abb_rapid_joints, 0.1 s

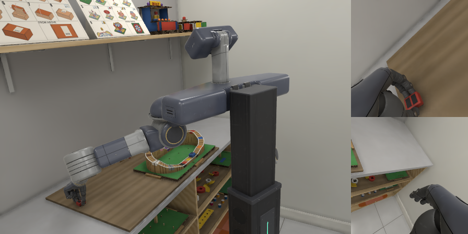R joints 88 29 -26 116 29 -104 -10, 299 -521 173, 0 0 -100, 83 -56 0, 96, tips 15 -12 123, 21 106 124, 4 106 125, -13 107 122, -28 104 102. L joints 78 80 -115 85 53 -34 45, 501 449 30, 0 0 -100, -97 -25 0, 21, tips 15 -28 124, 23 -65 125, 7 -65 125, -10 -41 60, -21 -40 54. Torso joints 637. Base. Camera -689 716 725, 79 -55 -28, -59 -80 -8
T_ROB_R: MoveAbsJ [88.0,29.0,-26.3,115.9,28.7,-104.3,-9.8], vmax, fine, tool0;
T_ROB_R: g_MoveTo 96.0;
T_ROB_R: Set_thumb [15.0,-12.0,123.1];
T_ROB_R: Set_index [21.1,105.7,124.2];
T_ROB_R: Set_middle [4.0,106.3,125.3];
T_ROB_R: Set_ring [-12.5,106.7,121.6];
T_ROB_R: Set_little [-28.1,104.4,102.2];
T_ROB_L: MoveAbsJ [78.1,80.5,-115.3,85.0,53.3,-33.5,45.3], vmax, fine, tool0;
T_ROB_L: g_MoveTo 21.3;
T_ROB_L: Set_thumb [15.2,-28.4,123.9];
T_ROB_L: Set_index [23.4,-64.7,125.2];
T_ROB_L: Set_middle [6.7,-64.8,124.8];
T_ROB_L: Set_ring [-10.1,-40.6,59.9];
T_ROB_L: Set_little [-20.9,-39.7,54.3];
Set_torso [637.0];
Set_base [0.0,0.0,0.0];

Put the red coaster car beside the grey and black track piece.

T_ROB_R: MoveAbsJ [88.1,28.7,-26.4,115.8,28.6,-104.0,-10.0], vmax, fine, tool0;
T_ROB_L: MoveAbsJ [78.1,82.3,-115.3,86.1,54.7,-33.7,45.5], vmax, fine, tool0;
T_ROB_L: g_MoveTo 6.7;
T_ROB_L: Set_thumb [16.2,-41.6,120.8];
T_ROB_L: Set_index [22.4,-58.8,123.1];
T_ROB_L: Set_middle [6.4,-58.6,122.7];
T_ROB_L: Set_ring [-10.0,-41.4,58.5];
T_ROB_L: Set_little [-20.8,-39.8,52.7];
Set_torso [638.5];
